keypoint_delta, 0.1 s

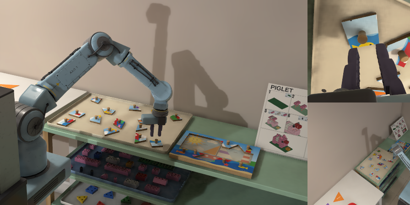R 73 803 1549, -1 100 0, -98 -1 -22, 22. Base. Camera 859, 3 39 92, 100 -7 0

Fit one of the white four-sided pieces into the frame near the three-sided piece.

R502507496 B500500500
